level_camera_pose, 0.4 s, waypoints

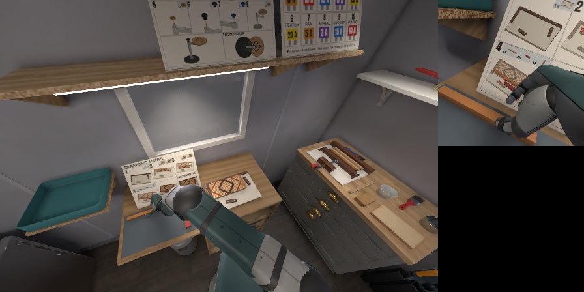R -401 880 364, -49 86 -14, -41 -9 91, 16, tips 15 25 124, 16 69 125, 7 44 74. Base. Camera 942, 0 70 71, 100 0 0
R400720341451586486459491591016t500500500i500500500m500500500 B500500500

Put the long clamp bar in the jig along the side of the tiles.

R400722341451586486458491591016
